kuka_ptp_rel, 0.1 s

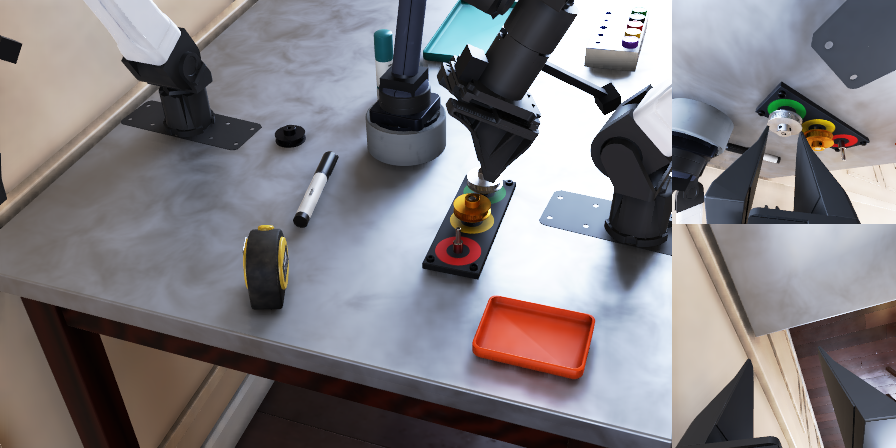R joints 1 28 71 84 92 0, 399 -300 969, -5 -3 -100, -2 100 -3, 75. L joints 96 -42 150 48 106 34, 68 136 897, 24 -42 -87, 85 53 -2, 34. Camera 814 394 1423, -67 -42 -61, -48 88 -8

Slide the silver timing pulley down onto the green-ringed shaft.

L: PTP_REL {A1 -2.17, A2 1.15, A3 -2.97, A4 0.87, A5 -1.80, A6 -3.58}
L: GRIP(55.7)
